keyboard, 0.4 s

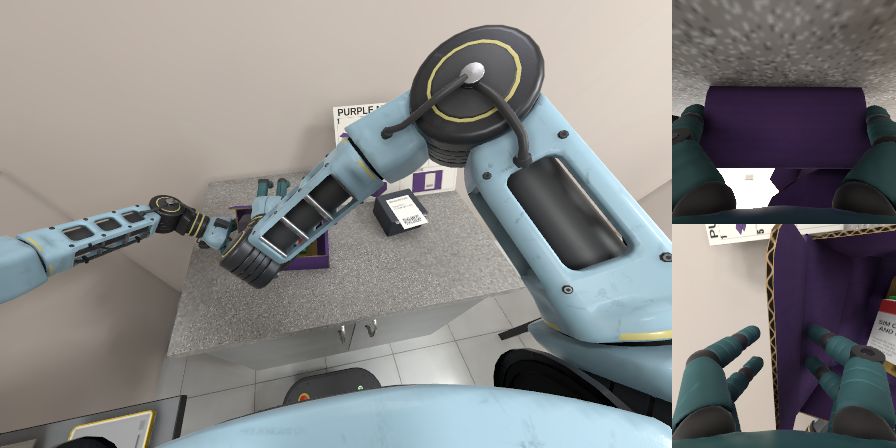R -127 369 360, -5 39 92, 2 92 -39, 45, tips 19 -31 131, 19 31 131, -19 31 132, -19 -31 131. L -225 535 342, 76 65 5, -6 0 100, 112, tips 19 81 121, 19 -80 122, -19 -89 117, -19 95 112. Base. Camera 572, 0 79 61, 100 0 0

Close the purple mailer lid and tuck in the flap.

R> a3 w43 i4 x1 middle 0 0 -1 L> ring 0 -1 1
